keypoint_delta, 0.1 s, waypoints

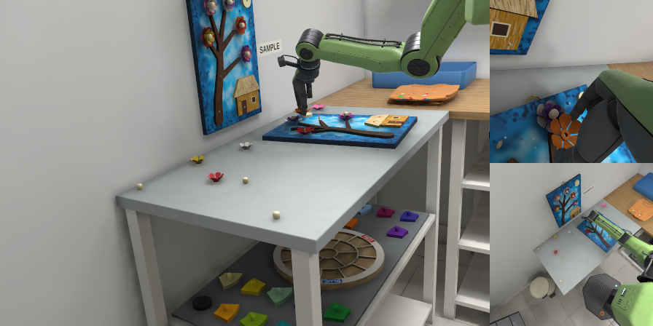R 143 313 1392, 0 100 0, -6 0 100, 26, tips 15 17 124, 15 74 125, 6 44 71, -10 40 64. Base. Camera 379, -3 32 95, 100 10 0

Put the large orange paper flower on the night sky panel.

R500500500501500504500500495t500502499i500499501m500500501r500500501 B500500458
